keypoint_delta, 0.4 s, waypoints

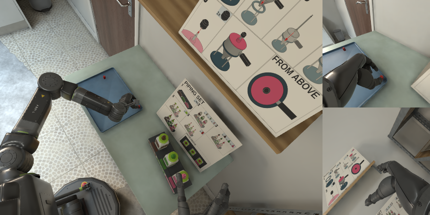R 170 514 44, 21 -11 97, 94 -26 -23, 96, tips 15 -12 123, 21 106 124, 4 106 125, -13 107 122, -28 104 102. L -16 1007 512, 53 84 15, 27 0 -96, 12, tips 15 -28 124, 15 -65 125, 6 -44 74, -10 -40 66, -21 -39 60. Base. Camera 1067, 11 89 44, 99 -13 0

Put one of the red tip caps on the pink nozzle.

R500500500500500500500500500 L514537503500500494498500503t500500499i500500500m500500500r500500500l500500500 B500500500
